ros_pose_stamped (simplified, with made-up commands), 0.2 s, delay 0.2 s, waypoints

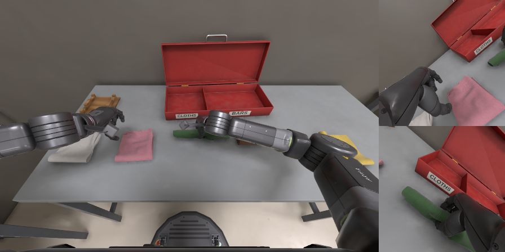R 472 -46 875, 1 7 -100, 99 10 2, 21, tips 16 31 124, 21 68 125, 4 66 125, -13 66 121, -28 67 110. L 410 260 991, 21 -2 -98, -98 6 -21, 40, tips 15 -9 124, 15 -84 125, 6 -44 74, -10 -40 66, -21 -39 59. Base. Head 0 49. Camera 84 1 1397, 64 0 -77, 0 -100 0
right_pose: {position: {x: 0.4721, y: -0.0464, z: 0.8747}, orientation: {x: -0.670, y: -0.742, z: -0.029, w: 0.021}}
right_gripper: {position: 0.0206}
right_thumb: {thumb_x: 0.0157, thumb_y: 0.0313, thumb_z: 0.1238}
right_index: {index_x: 0.0211, index_y: 0.0679, index_z: 0.1254}
right_middle: {middle_x: 0.0037, middle_y: 0.0658, middle_z: 0.1249}
right_ring: {ring_x: -0.0125, ring_y: 0.0656, ring_z: 0.1212}
right_little: {little_x: -0.0275, little_y: 0.0670, little_z: 0.1098}
left_pose: {position: {x: 0.4097, y: 0.2597, z: 0.9908}, orientation: {x: -0.680, y: 0.726, z: -0.077, w: 0.070}}
left_gripper: {position: 0.0396}
left_thumb: {thumb_x: 0.0150, thumb_y: -0.0092, thumb_z: 0.1241}
left_index: {index_x: 0.0151, index_y: -0.0836, index_z: 0.1249}
left_middle: {middle_x: 0.0063, middle_y: -0.0440, middle_z: 0.0743}
left_ring: {ring_x: -0.0099, ring_y: -0.0403, ring_z: 0.0659}
left_little: {little_x: -0.0214, little_y: -0.0389, little_z: 0.0593}
base: {forward: 0.0000, left: 0.0000, turn_left: 0.000}
head: {pan: 0.000, tilt: 0.849}

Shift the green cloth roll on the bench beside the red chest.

right_pose: {position: {x: 0.4720, y: -0.0462, z: 0.8760}, orientation: {x: -0.667, y: -0.744, z: -0.032, w: 0.022}}
right_gripper: {position: 0.0323}
right_thumb: {thumb_x: 0.0155, thumb_y: 0.0232, thumb_z: 0.1244}
right_index: {index_x: 0.0212, index_y: 0.0695, index_z: 0.1253}
right_middle: {middle_x: 0.0037, middle_y: 0.0698, middle_z: 0.1253}
right_ring: {ring_x: -0.0125, ring_y: 0.0701, ring_z: 0.1213}
right_little: {little_x: -0.0274, little_y: 0.0723, little_z: 0.1088}
left_pose: {position: {x: 0.4093, y: 0.2594, z: 0.9911}, orientation: {x: -0.679, y: 0.726, z: -0.078, w: 0.071}}
left_gripper: {position: 0.0399}
left_thumb: {thumb_x: 0.0152, thumb_y: -0.0090, thumb_z: 0.1241}
left_index: {index_x: 0.0151, index_y: -0.0838, index_z: 0.1249}
left_middle: {middle_x: 0.0063, middle_y: -0.0433, middle_z: 0.0738}
left_ring: {ring_x: -0.0100, ring_y: -0.0403, ring_z: 0.0653}
left_little: {little_x: -0.0210, little_y: -0.0389, little_z: 0.0590}
base: {forward: 0.0006, left: -0.0006, turn_left: 0.000}
